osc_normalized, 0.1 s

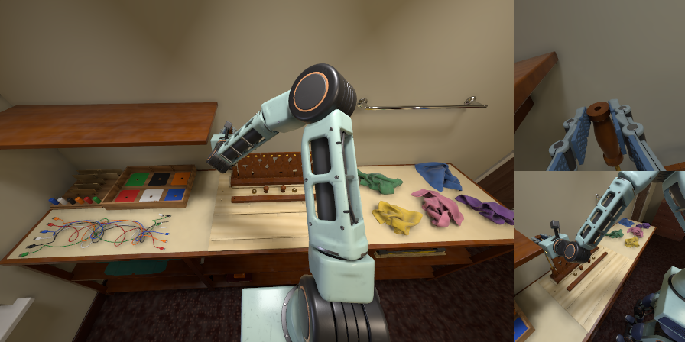R 695 228 390, 98 -1 -21, -1 -100 0, 28. Base. Camera 1 131 813, 71 -3 -70, -4 -100 0

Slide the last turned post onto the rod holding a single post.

[0.005, 0.000, -0.003, 0.000, 0.000, 0.000, 0.71, 0.000, 0.000, 0.000]
